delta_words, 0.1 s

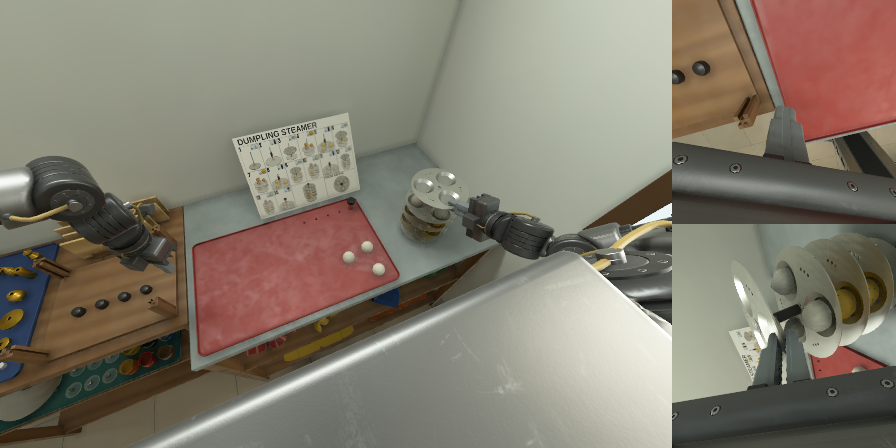R 340 533 448, -33 46 82, 16 89 -43, 7. L -423 558 264, 0 100 0, 99 0 -14, 0. Base. Head -22 54. Camera 745, 0 81 58, 100 0 0

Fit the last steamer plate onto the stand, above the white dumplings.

R left 1 down 10 tipaway 0 close 7 L right 0 open 1 B500500500 E500500
